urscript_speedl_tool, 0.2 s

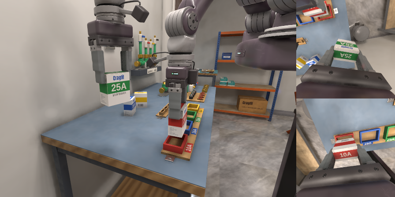R 85 151 409, 1 100 -1, 41 0 91, 65. L -86 53 387, 0 100 0, -72 0 -70, 65. Base. Camera 1121, 0 28 96, 100 0 0

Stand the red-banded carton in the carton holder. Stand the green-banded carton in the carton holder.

speedl(in_tool([0.004, -0.002, 0.002, 0.00, 0.00, 0.00]), a=5) # right
rq_move(85) # right
speedl(in_tool([-0.004, 0.004, 0.003, 0.00, 0.00, 0.00]), a=5) # left
rq_move(82) # left
set_base([0.000, 0.000, 0.00])
